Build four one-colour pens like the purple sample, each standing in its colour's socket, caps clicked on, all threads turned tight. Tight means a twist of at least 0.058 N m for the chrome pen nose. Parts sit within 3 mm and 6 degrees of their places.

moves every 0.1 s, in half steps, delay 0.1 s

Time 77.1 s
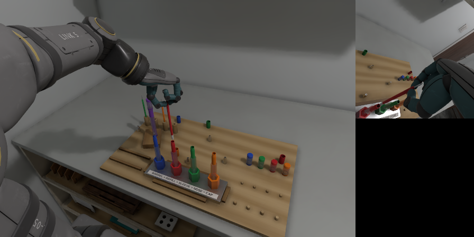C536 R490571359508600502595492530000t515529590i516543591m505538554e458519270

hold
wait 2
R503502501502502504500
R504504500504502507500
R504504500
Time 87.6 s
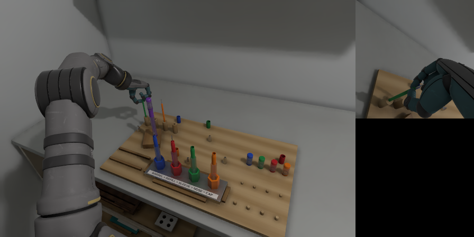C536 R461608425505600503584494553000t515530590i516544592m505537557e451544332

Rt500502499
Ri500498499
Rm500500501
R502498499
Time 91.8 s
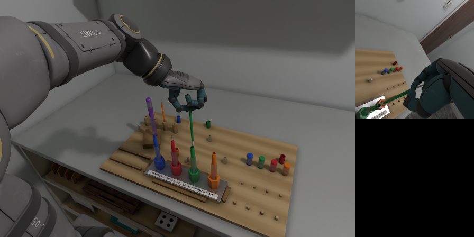C536 R503572353508600500600492504000t515530590i516545592m505537556e458519272

R501500502
R502500504
hold
R501500502
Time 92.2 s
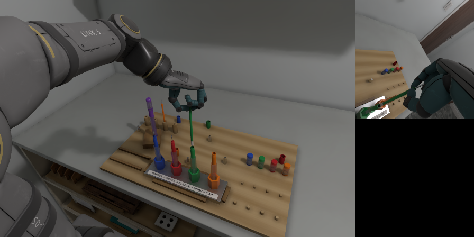C536 R503572353508600500600492504000t515530590i516545592m505537556e458519272

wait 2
R502502499
R502506499502500499500
R502506499
R502506499
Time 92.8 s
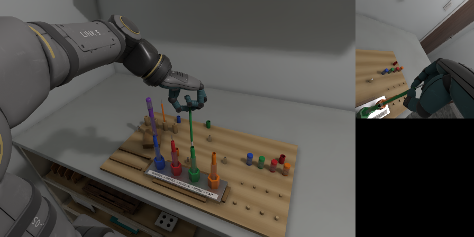C536 R503572353508600501600492504000t515530590i516545592m505537556e458519272

hold
R502504499
R501504502
R501506502
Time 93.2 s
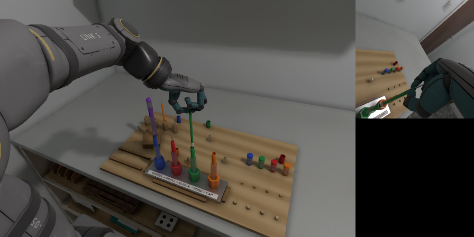C536 R503573353508600501600492504000t515530590i516545592m505537556e458519272

R501506502
R502506499
hold
hold
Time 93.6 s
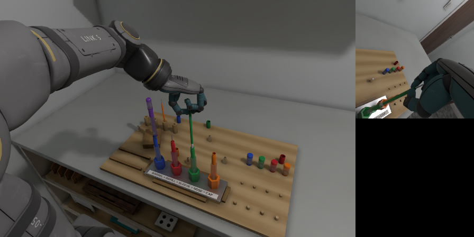C536 R503574353508600501600492504000t515530590i516545592m505537556e458519272

hold
R501518502
R501538502498500501500
R503554501
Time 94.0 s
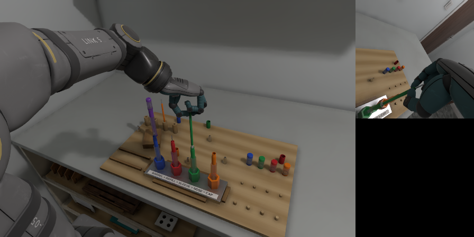C536 R503577353508600501600492504000t515530590i516545592m505537556e458519273

R503560501499500503500
R503562501
R500562500
R500562500
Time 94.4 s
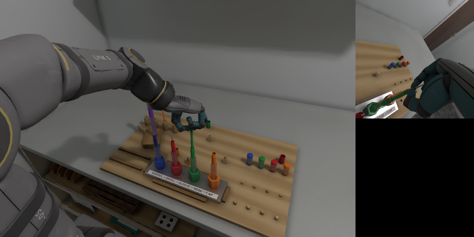C536 R503589353507600500600493504000t515530590i516545592m505537556e458518276

R502562499
R503554501
R502542499
R500524500
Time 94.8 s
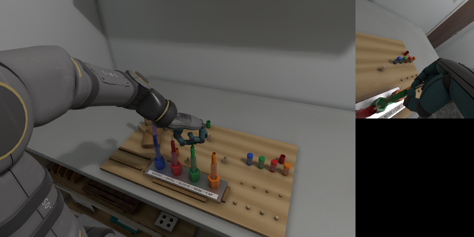C536 R503599353507600500600493504000t515530590i516545592m505537556e458518280

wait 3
Rt500501500i500499500
Rt500500499i500499500
Rt500499500i500501500
Rt500498500i500502500
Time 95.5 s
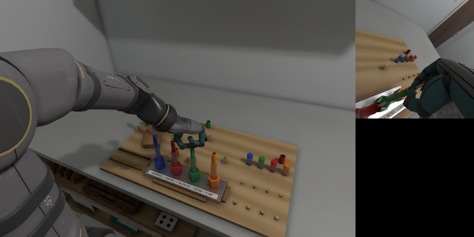C536 R503600353507600500600493504000t515529590i516545592m505537556e459518281

Rt500498500i499503500
Rt500497500i499503500
Rt500492501i499508500m500500502
Rt499492501m500501503
